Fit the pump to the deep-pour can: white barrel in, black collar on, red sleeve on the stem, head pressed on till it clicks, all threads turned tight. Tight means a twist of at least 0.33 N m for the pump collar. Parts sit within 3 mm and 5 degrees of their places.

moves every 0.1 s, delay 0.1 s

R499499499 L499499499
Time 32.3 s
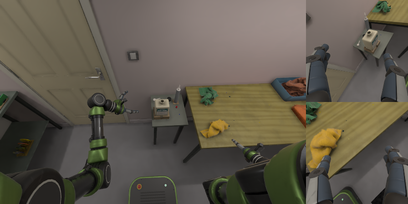C555 R653719309534574558584504445126t500425646i512574647m488574647e567659246 L463675368548555569554543428126t500575645i512426647m488426647e441657259

L500502493
L500505484
L501510471499499500500
L502512461498499499500
L502512460
L502509467498499499500
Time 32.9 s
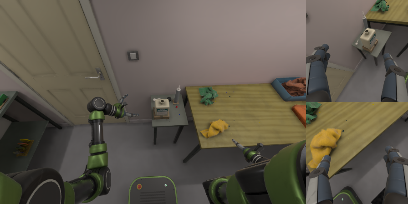C555 R653719309534574558584504445126t500425646i512574647m488574647e567659246 L463678359548555568555542428126t500575645i512426647m488426647e443659249

L501505478
L501503488
L500501495
hold
hold
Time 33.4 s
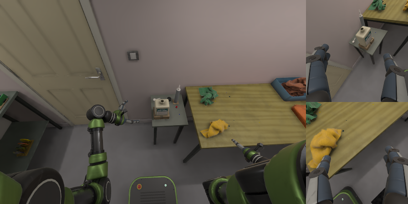C555 R653719309534574558584504445126t500425646i512574647m488574647e567659247 L464680352547556568556540428126t500575645i512426647m488426647e444659244

hold
hold
hold
L499499498
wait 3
B505500500
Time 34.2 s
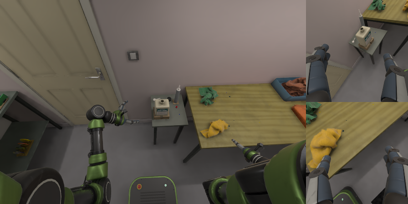C555 R653719309534574558584504445126t500425646i512574647m488574647e567659247 L464680352547556568556540428126t500575645i512426647m488426647e444659244

B514500500
L499500500 B524500500
B532500500
B540500500
B547500500
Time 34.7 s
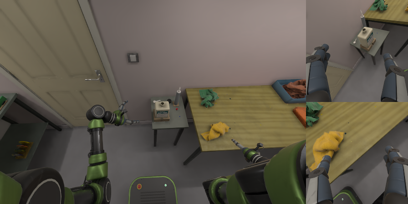C554 R653718310534574558584504445126t500425646i512574647m488574647e567659249 L464680353547556568556541428126t500575645i512426647m488426647e444659246

B553500500
B557500500
B559500501
B560500501
B560500500
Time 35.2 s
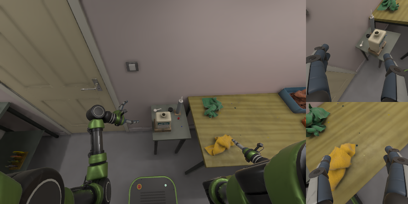C555 R653719309534574558584504445126t500425646i512574647m488574647e567659250 L464680352547556568556540428126t500575645i512426647m488426647e444659247

B558500500
B554500500
B550500500
B544500500
B536500500
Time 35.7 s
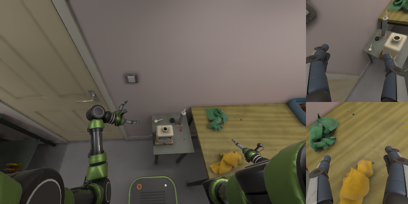C555 R653719308534574558584504445126t500425646i512574647m488574647e567659248 L464680351547556568556540427126t500575645i512426647m488426647e444659244

B528500500
B519500500
B510500500
hold
hold
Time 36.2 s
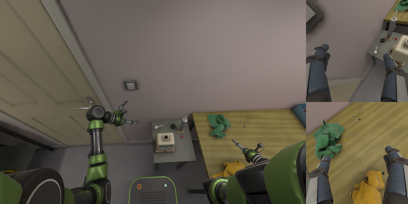C555 R653719308534574558584504445126t500425646i512574647m488574647e567659245 L464680351547556568556540427126t500575645i512426647m488426647e444659242

hold
hold
hold
hold
hold
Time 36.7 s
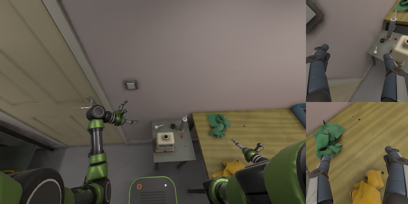C555 R653719310534574558584504445126t500425646i512574647m488574647e567659247 L464680352547556568556540428126t500575645i512426647m488426647e444659244

hold
hold
R494498502499497498500t500505500i500495500m500495500
R487497507496493496500t500512500i500488500m500488500
R476496516492486492500i500489500m500489500
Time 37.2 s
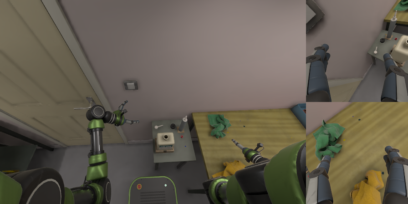C555 R652718309534574558584504446126t500426646i512572647m488572647e567659247 L464680352547556568556540428126t500575645i512426647m488426647e444659244

R467493522489479487500t500511499i500490499m500490499
R459492527485471483500t500511499i500489499m500489499
R455491528483465479500t500511500i500489500m500489500
R455491528482461478500t500512500i500488500m500488500
R456492527482459478500t500513500i500487500m500487500
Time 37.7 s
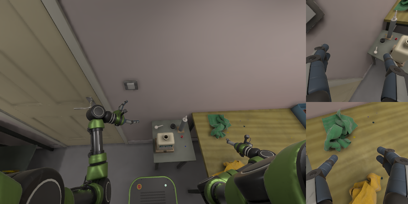C555 R640717318531577555595480474092t500445645i512554646m488554646e561659246 L464680352547556568556540428126t500575645i512426647m488426647e444659244

R459492526482457478500t500512500i500488500m500488500
R461492525482457478500t500512500i500488500m500488500
R463492524483456478500i500493500m500493500
R464493523483456479500t500502500i500498500m500498500
R465493523484456480500t500507499i500494499m500494499
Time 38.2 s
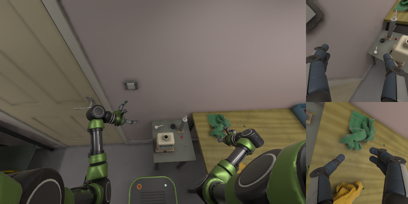C555 R622713329524582552576451543056t500463645i512536647m488536647e560659248 L464680352547556568556540428126t500575645i512426647m488426647e444659244

R466493522485456480500t500518496i500486498m500486498
R466493522486455480500t500505500i500496500m500496500
R466493522487455481500t500494501i500504501m500504501
R466493522487454481500i500507501m500507501
R466493522488454481500
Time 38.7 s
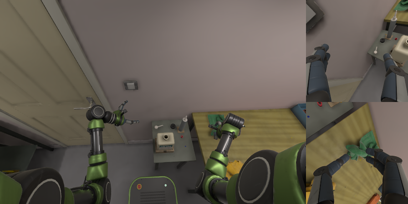C555 R608711338517587547520450584047t500468645i512532646m488532646e560659252 L464680352547556568556540428126t500575645i512426647m488426647e444659243

R465494521488453482500
R465494522489453482500
R464494523490453483500
R464493523491452484500
R462493524492452484500
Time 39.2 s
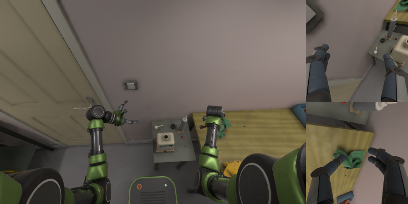C555 R595709346511590542459465584054t500464645i512535646m488535646e559659254 L464680352547556568556540428126t500575645i512426647m488426647e444659243

R461494525493451484500
R458495527494451485500
R456497528494452486500
R455500529495454487500
R457503527496459488500
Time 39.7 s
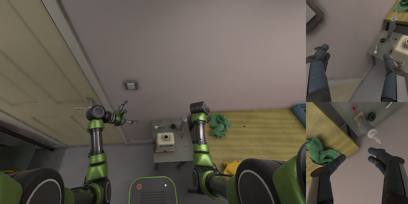C555 R579707357503593538409487540054t500464645i512535646m488535646e556658257 L464680351547556568556540428126t500575645i512426647m488426647e444659243

R466507522498468491500
R476510514499478494500
R487510507500487497500
R494509503500492499500
hold
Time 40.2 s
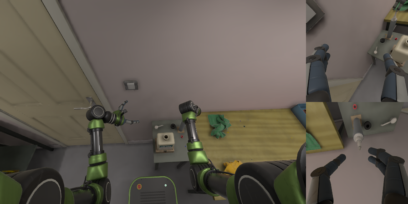C555 R566711365499594534400500497054t500464645i512535646m488535646e555658259 L464680351547556568556540428126t500575645i512426647m488426647e444659243

hold
hold
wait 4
R500499498
hold
hold
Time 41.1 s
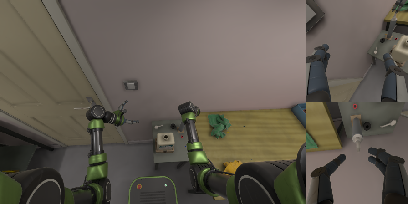C555 R565712365498594534400500495054t500464645i512535646m488535646e555658259 L464680351547556568556540428126t500575645i512426647m488426647e444659243

hold
R499508499t500504500i500496500m500496500
R499518499t500512500i500488500m500488500
R498527499t500512500i500488500m500488500
R498532498t500512500i500488500m500488500
R498531499t500502500i500498500m500498500
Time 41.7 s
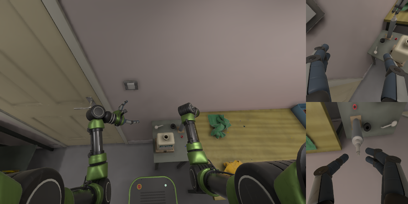C555 R565716365498594534400500495036t500473645i512526647m488526647e554658259 L464680351547556568556540428126t500575645i512426647m488426647e444659243

R499527498t500506498i500496499m500496499
R500520499t500501500i500499500m500499500
R500513499t500505499i500496499m500496499
Rt500507498i500494498m500494498
Rt500499500i500500501m500500501
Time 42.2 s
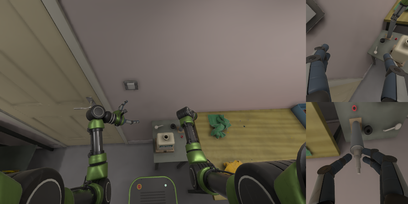C555 R564727365498594534400500495024t500480645i512520646m488520646e554658260 L464680351547556568556540428126t500575645i512426647m488426647e444659243

Rt500502500i500498500m500498500
R500500499t500498502i500500501m500500501
Rt500501500
Rt500498501i500501501m500501501
Rt500503499i500497499m500497499
Rt500503501i500495500m500495500
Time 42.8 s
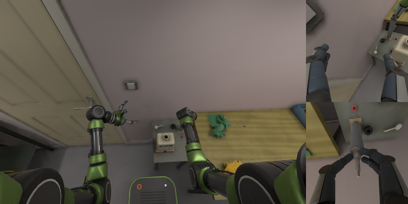C555 R564727365498594534400500495019t500482645i512518646m488518646e554658261 L464680351547556568556540428126t500575645i512426647m488426647e444659243

hold
Rt500498501i500501501m500496501
Rm500495500
Rt500504498i500498499m500499499
Rt500509497i500494498m500497498
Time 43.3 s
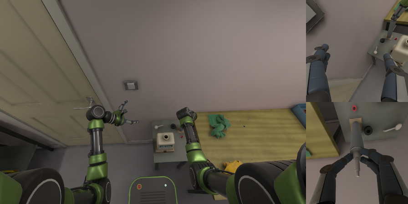C555 R564727365498594534400500495016t500482646i512517647m488512647e554658261 L464680352547556568556540428126t500575645i512426647m488426647e444659243

R500496499i500493498m500497498
R500489499t500506498i500494498
R501478499
R500464500t500505498i500499500m500494498
R500450499t500506498i500499500m500493497
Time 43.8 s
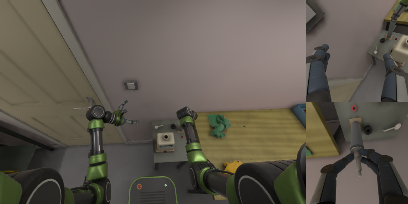C555 R564725365498594534400500495011t500486645i512513645m488514646e554658260 L464680351547556568556540428126t500575645i512426647m488426647e444659243

R500438499
R500431499
R500427499t500508497i500497499m500492497
R499426499t500509497i500496499m500491497
R499426499
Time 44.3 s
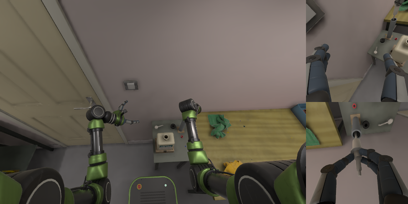C555 R564698365498594534400500495010t500486645i512513646m488513646e554658260 L464680351547556568556540428126t500575645i512426647m488426647e444659243

R495428495500498499500i500496499
R489432489500496499500m500490496
R477444478499492499500
R465462466499487500500 L500499499
R455479456499482500500
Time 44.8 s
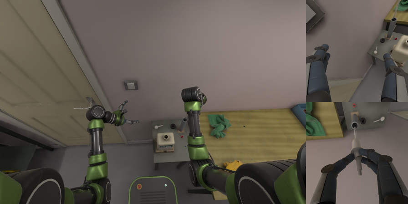C555 R561673363498594534400501491009t500487645i512512646m488513646e553657264 L464680351547556568556540428126t500575645i512426647m488426647e444659243

R449490451499479500500
R447495449499477500500
R447497449500477501500
R449498452500478501500
R453499455500481501500
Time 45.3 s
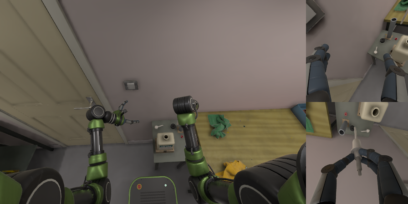C555 R540668342488594531408501462009t500487645i512512646m488513646e555659246 L464680352547556568556540428126t500575645i512426647m488426647e444659244

R460499462500485501500
R470499471500490501500
R480499481500494501500
R488499488
R493500492500498500500
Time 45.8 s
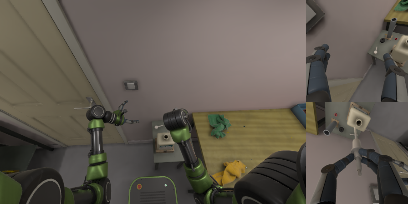C555 R527667330483594529415501447009t500487645i512512646m488513646e558659240 L464680352547556568556540428126t500575645i512426647m488426647e444659244

hold
hold
hold
hold
R500504499497500501500
R500510499494500502500
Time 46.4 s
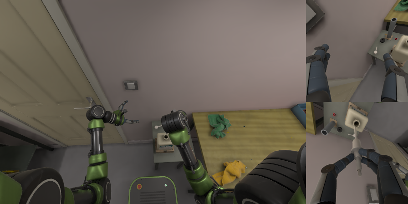C555 R525667328482594529416501445009t500487645i512512646m488513646e558659239 L464680352547556568556540428126t500575645i512426647m488426647e444659244

R500518500494500502500
R500524500
R500528499
R500533498
R501539498
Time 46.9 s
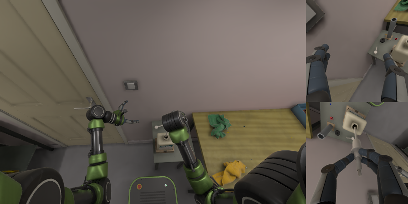C555 R525674328481595523416496445009t500487645i512512646m488513646e559659238 L464680352547556568556540428126t500575645i512426647m488426647e444659243

R500546499
R501553499
R500557499
R500555498
R500549498
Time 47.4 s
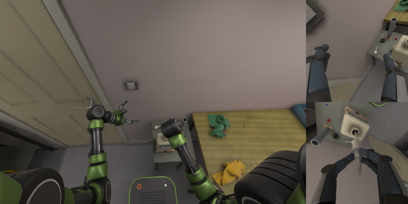C555 R525693328481595523416496445009t500487645i512512646m488513646e562659233 L464680352547556568556540428126t500575645i512426647m488426647e444659244

R500543498i500497499m500489495
R500538498
R500535499
R500532499
R500528499
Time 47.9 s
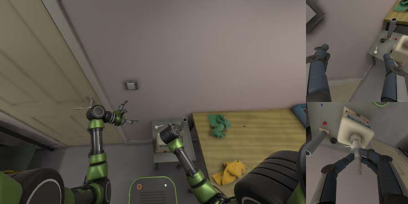C555 R524711328480595523416496445009t500487645i512512646m488513646e563658231 L464680352547556568556540428126t500575645i512426647m488426647e444659244

R500522499
R500517499
R500514499
R500509499
R500505499
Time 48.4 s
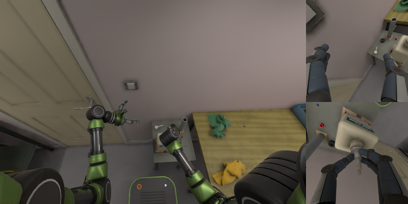C555 R524721328480595523416496445009t500487645i512512646m488513646e563658231 L464680352547556568556540428126t500575645i512426647m488426647e444659244

hold
hold
hold
Rt500505498i500499500m500495498
Rt500501500i500499500m500499500
Rt500498500i500502500m500501500
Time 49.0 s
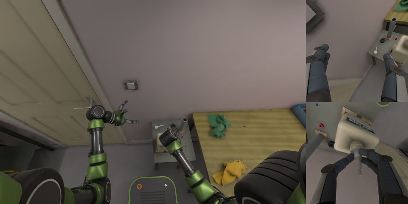C555 R524722328480595523416496445010t500486645i512512646m488514646e563658231 L464680352547556568556540428126t500575645i512426647m488426647e444659244

Rt500497500i500503500m500502500
Rt500496500i500505500m500504500
Rt500492500i500509500m500508500
Rt500484500i500516500m500516500
Rt500478500i500523500m500523500
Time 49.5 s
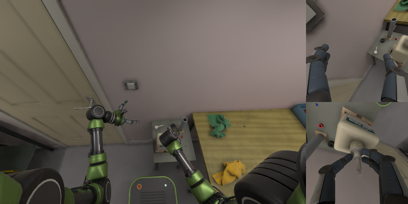C555 R524722328480595523416496445029t500476645i512522646m488522646e563658231 L464680352547556568556540428126t500575645i512426647m488426647e444659244

Rt500476500i500525500m500524500
hold
Ri500510500
hold
hold
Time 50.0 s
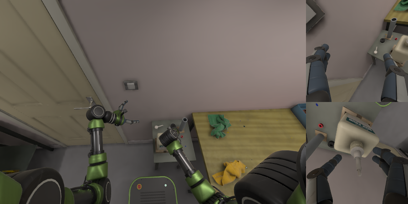C555 R524722328480595523416496445077t500453645i512546646m488546646e563658231 L464680352547556568556540428126t500575645i512426647m488426647e444659244

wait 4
R500499499
R500495499
R500488499
R501476500
R502464502
R506454509503501499500
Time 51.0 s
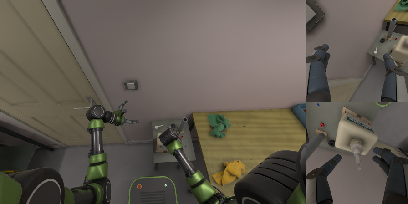C555 R525716328480595523416496445077t500453645i512546646m488546646e563658231 L464680352547556568556540428126t500575645i512426647m488426647e444659244

R511450520508502498500
R518459533513504496500
R524477545516506494500
R527498553516507494500
R529515556513508494500
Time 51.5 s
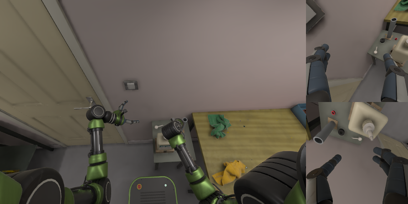C555 R530703340486592537414507449077t500453645i512546646m488546646e561659233 L464680352547556568556540428126t500575645i512426647m488426647e444659244

R529527555509507496500
R528534554504507497500
R526540551498506498500
R524545548490506499500
R521548542482505499500
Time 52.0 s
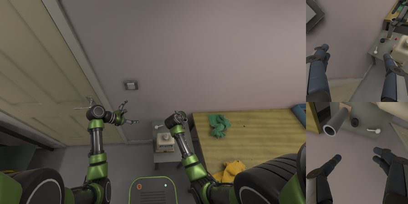C555 R542716364494590543410514459077t500453645i512547646m488546646e554659251 L464680352547556568556540428126t500575645i512426647m488426647e444659244

R517549534474505498500
R511544524471503498500
R506537515472502498500
R503527507477502498500
R501518501484501498500
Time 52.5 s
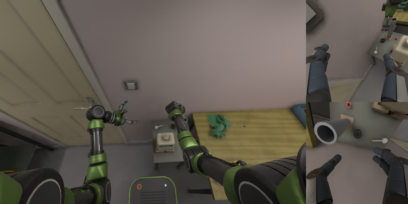C555 R547734374498600509408502460077t500453645i512547646m488546646e548651281 L464680351547556568556540428126t500575645i512426647m488426647e444659243

R501510499490501499500
hold
hold
hold
hold
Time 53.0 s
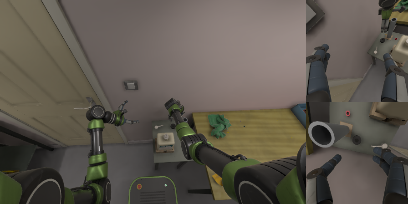C555 R547737374499600500408499461077t500453645i512547646m488546646e547647288 L464680351547556568556540428126t500575645i512426647m488426647e444659243

L500500499
R500503499e500503501 L500503499e500504501
R500509498e500510501 L500509499e500510501
R500518498e500518501 L500518499e500518501
R500526499e499523502 L500526499e500524501
R500533499e499525505 L500533499e500528500
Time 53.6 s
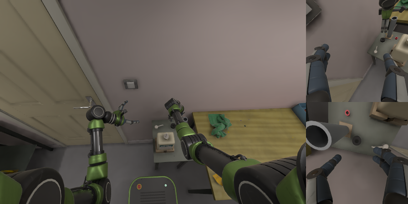C555 R547737374499600500408499461077t500453645i512547646m488546646e547647289 L464681351547556568556540428126t500575645i512426647m488426647e444659243

R500532500e499526504 L500532499e500529500
R500531499e499527503 L500532499e500529501
R500528500e500528502 L500529499e500529501
R500529499e500528502 L501529499e500529501
R500527499e500528501 L501527499e500529501
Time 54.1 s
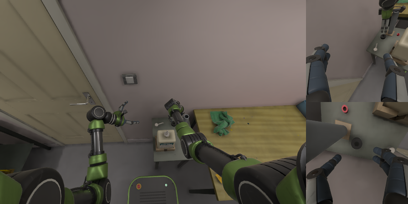C555 R547739373499600500408499461077t500453645i512547646m488546646e546646289 L464682351547556568556540428126t500575645i512426647m488426647e444658243

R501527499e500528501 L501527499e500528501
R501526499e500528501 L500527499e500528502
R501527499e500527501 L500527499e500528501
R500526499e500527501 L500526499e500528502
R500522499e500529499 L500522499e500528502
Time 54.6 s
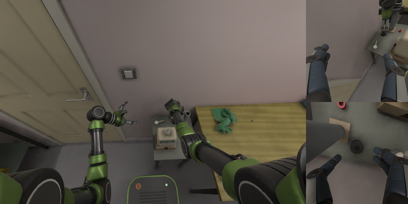C555 R547738374499600500408499461077t500453645i512547646m488546646e547646289 L464682351547556568556540428126t500575645i512426647m488426647e444658243

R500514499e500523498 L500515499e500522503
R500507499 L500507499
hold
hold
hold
